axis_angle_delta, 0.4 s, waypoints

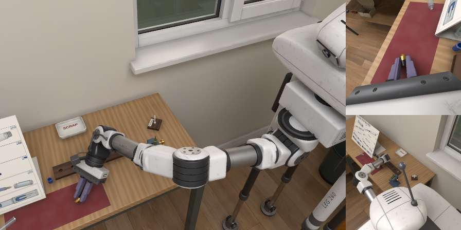R 872 -225 16, 59 39 -71, 55 -84 -1, 15. Base. Camera 853 354 931, -34 -62 -71, -90 43 5

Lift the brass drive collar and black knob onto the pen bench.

position: -1.2 -0.1 2.7; rotation: -0.85 0.51 0.15 9.7; gripper: 0.0
